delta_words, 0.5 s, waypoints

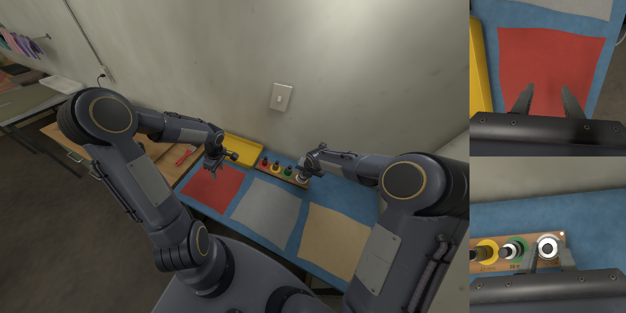R 342 620 439, 20 91 37, 88 0 -48, 31. L -80 587 416, 0 100 0, -46 0 -89, 45. Base. Camera 1539, 0 76 65, 100 0 0

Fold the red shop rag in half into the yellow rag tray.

R left 30 up 32 near 26 tipnear 3 cw 11 tipleft 2 open 14 L right 0 B500500500
